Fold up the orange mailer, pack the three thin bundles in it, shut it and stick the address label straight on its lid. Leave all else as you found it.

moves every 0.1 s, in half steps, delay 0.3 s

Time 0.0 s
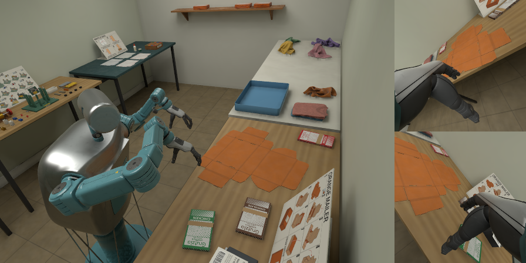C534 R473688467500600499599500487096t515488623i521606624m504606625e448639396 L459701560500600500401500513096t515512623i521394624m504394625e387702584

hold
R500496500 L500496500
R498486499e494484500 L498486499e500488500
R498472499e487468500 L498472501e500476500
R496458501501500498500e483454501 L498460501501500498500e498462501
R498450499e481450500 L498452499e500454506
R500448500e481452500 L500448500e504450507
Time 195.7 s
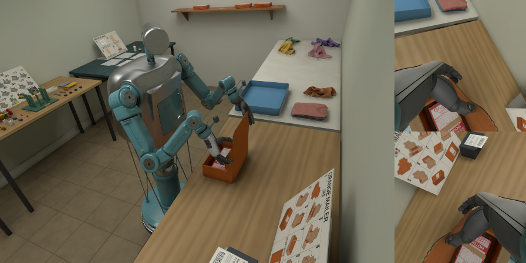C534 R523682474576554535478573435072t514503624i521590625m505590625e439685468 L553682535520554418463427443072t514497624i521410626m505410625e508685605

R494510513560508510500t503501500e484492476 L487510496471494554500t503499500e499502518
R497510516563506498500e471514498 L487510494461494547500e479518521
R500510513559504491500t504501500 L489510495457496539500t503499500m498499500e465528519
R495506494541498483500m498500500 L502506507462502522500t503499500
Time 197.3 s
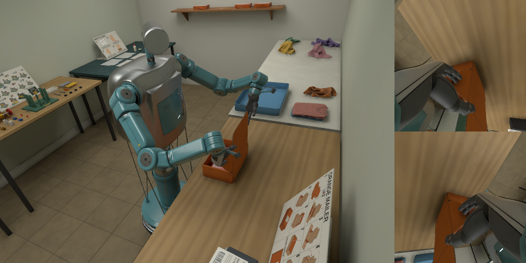C534 R522683469556537574446584499071t515504624i521590625m504590625e442667448 L556684539476537410533416457071t515496624i521410626m504410625e524669615

R497504537463480526500e543442490 L472504481544522486500e538440470
R486510538469484512500e517468491 L464512487531516482500e520466489
R472518537482492490500e470496476 L454520499504508480500e501494538
R466524536499500470500m500501500e428522468 L450524506476502482500e481518576
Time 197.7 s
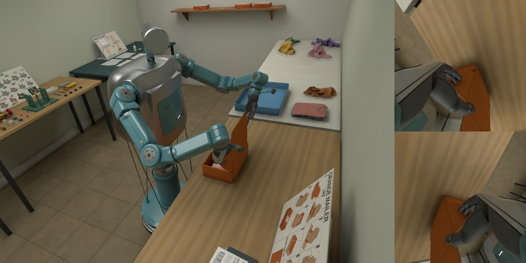C534 R522685473543556571435574481071t515504624i521590625m504590625e450658446 L553684536470555422524426438071t515496624i521410626m504410625e531659610

R471528535521508460500e405548477 L456528506456494493500m499499500e460546590
R480528530536510457500e399566496 L465526498445488502500e441562584
R482530524533502454500 L471528499442496497500
R479530521518492449500m500500501 L471530506447508482500
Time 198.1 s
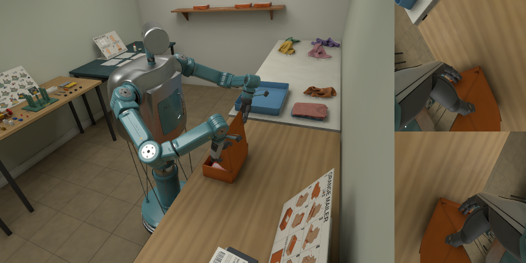C534 R516689481550553569448581475071t516504624i521590625m504590625e437662441 L543689536475553419512419443071t515496624i521410626m504410625e527662622

R471532520497482447500 L469532512459518464500
R468534517480474448500 L468534515470526453500
R471534512470466453500 L473534515482534450500
R476530509469462463500t498502500m501499500 L479530513489536453500m501501501
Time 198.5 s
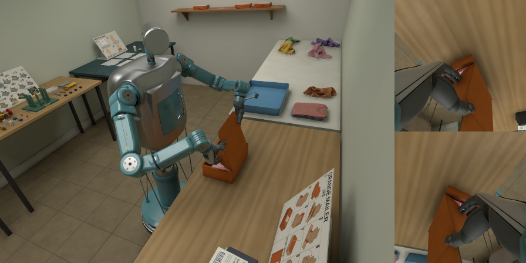C534 R512695486559523577481597485073t516503624i521590625m504591625e417672442 L537695537475523406500403476072t515496624i521410626m503409625e514671638

R486520504479474479500 L488518507496524472500
Rt497502501 L495508503499510489500
hold
Rt496503501i501499500m499500500 Lt499500500i501501500
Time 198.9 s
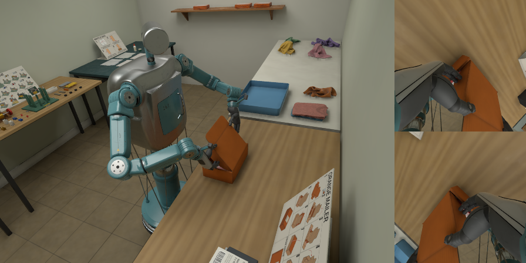C534 R506700488547525585512593466073t517503624i521591625m505590626e409672442 L531700539462525411466407489072t516496624i521410626m504409626e509672645

R501500502t498502500 Lm501502500
Rt499506500i500496501m500498500
R497494497501498498500m500499500
R488476478497494497500t498495499i500506499m500508498
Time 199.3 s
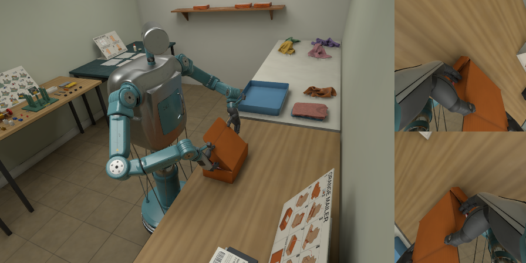C534 R506701488547525585512593466073t516503625i521591625m504590626e409672442 L531701540461525411465407489072t515497624i521410626m504409626e509672645

R485460468492488493500t499480496i500520494m500522495 Lt499499500m500502499
R496448480479472485500t498473493i501528491m500527493
R506446500468456482500t498478492i500522492m500520494 Li499500500
R514446510464448481500t497486494m500511496
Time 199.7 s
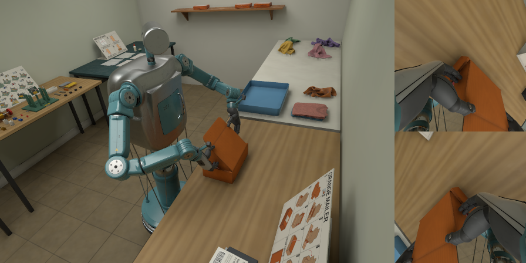C534 R504697485545526585514592464074t515504625i521592625m504594625e407669440 L531701540461525411465407489072t516497624i522410625m505410626e509672645

R514448515463448478500
R514448517463448478500t502497498 Lt498498500
R515448519465448479500
R516450524465450479500 Lm500500501
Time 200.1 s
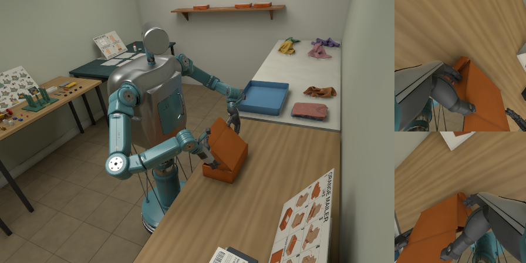C534 R505686486519544588543577452096t512476617i521618617m504618618e416664437 L531701539461525411465407489071t516497624i521410625m504411625e509672645

R517456534464452483500
R523470561464454489500
R531486591467460498500 Lt497498500m499499500
R534506609473472506500
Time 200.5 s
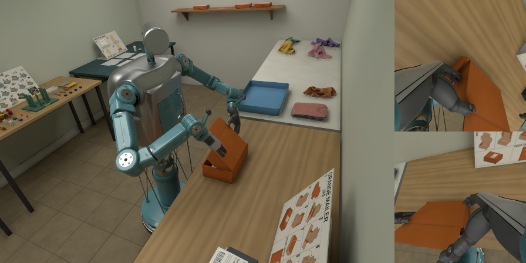C534 R507677490499563578568558454096t515476616i521618617m504619618e430659437 L531701539461525411465407489071t516497624i521410625m504411625e509672645

R534518615478482512500
R533524619479486513500
R529528609482488511500e589480584
R522540578488492511500e558476555 Li501500500
